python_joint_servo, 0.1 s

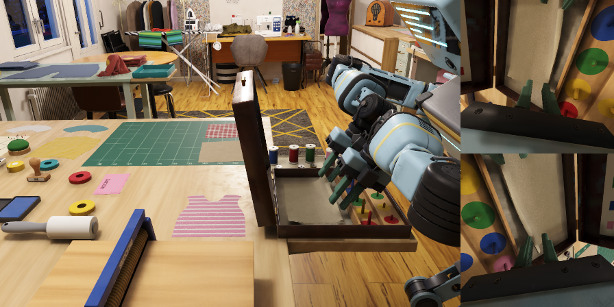R joints 141 22 -95 124 72 -89 11, 473 -41 52, 53 1 -85, 85 3 53, 20. L joints 135 32 -90 131 71 -94 10, 465 94 49, 52 0 -85, -85 -2 -52, 20. Torso joints 296. Base. Camera 644 900 523, 9 -91 -40, -100 -8 -3
right.servo_j([2.463, 0.382, -1.659, 2.162, 1.264, -1.547, 0.192])
right.gripper.move(0.020)
left.servo_j([2.361, 0.551, -1.562, 2.280, 1.231, -1.635, 0.171])
left.gripper.move(0.020)
torso.move(0.296)
base.move(0.000, 0.000, 0.000)

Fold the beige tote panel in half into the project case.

right.servo_j([2.501, 0.389, -1.632, 2.154, 1.341, -1.547, 0.174])
right.gripper.move(0.047)
left.servo_j([2.390, 0.552, -1.522, 2.267, 1.311, -1.651, 0.153])
left.gripper.move(0.047)
